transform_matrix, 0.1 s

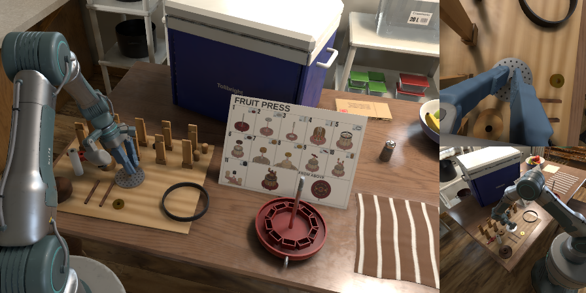R 548 -32 810, -17 -39 -90, -96 28 6, 9. Base. Camera -299 -365 1706, 74 4 -67, 7 -100 2
matrix: -0.224 -0.959 -0.172 0.548 -0.878 0.275 -0.392 -0.032 0.424 0.063 -0.904 0.810; gripper: 0.009
base: 0.000 0.000 0.000

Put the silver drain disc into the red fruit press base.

matrix: -0.224 -0.959 -0.173 0.548 -0.878 0.275 -0.393 -0.033 0.424 0.064 -0.903 0.800
